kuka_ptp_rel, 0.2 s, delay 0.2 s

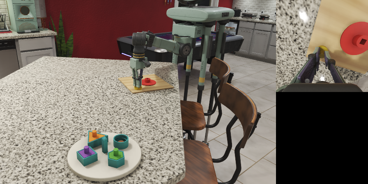R joints 16 107 -92 55 -74 98 -45, 861 144 43, 0 1 -100, -100 8 0, 14. Torso joints 619. Base. Camera 1787 1002 514, -68 -63 -38, -69 73 2

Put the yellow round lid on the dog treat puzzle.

PTP_REL {A1 -1.07, A2 1.60, A3 0.59, A4 -2.56, A5 0.59, A6 2.07, A7 -1.08}
GRIP(9.0)
